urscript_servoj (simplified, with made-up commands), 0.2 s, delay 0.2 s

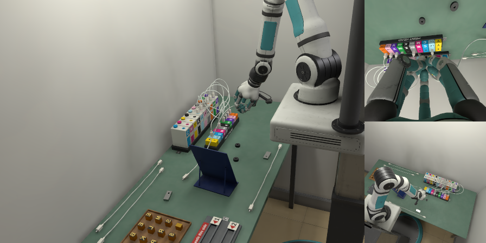R joints 39 23 144 -52 -17 -14, 410 -209 1032, 45 -7 -89, 80 48 36, 5, tips 0 -10 141, 13 -5 148, 10 7 143, -8 7 143, -11 -4 149. Torso joints 866. Base. Camera -82 1171 1775, 45 -76 -48, -88 -46 -10
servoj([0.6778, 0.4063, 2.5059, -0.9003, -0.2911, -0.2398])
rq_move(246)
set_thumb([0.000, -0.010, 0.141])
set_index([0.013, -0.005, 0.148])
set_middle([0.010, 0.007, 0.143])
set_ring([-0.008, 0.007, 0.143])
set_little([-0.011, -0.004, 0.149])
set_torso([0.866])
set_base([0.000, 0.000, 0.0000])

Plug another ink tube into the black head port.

servoj([0.8277, 0.6312, 2.3735, -0.9031, -0.4987, -0.1379])
rq_move(255)
set_thumb([0.000, -0.005, 0.139])
set_index([-0.010, 0.003, 0.132])
set_middle([-0.001, -0.001, 0.135])
set_ring([0.002, -0.003, 0.135])
set_little([0.014, 0.005, 0.131])
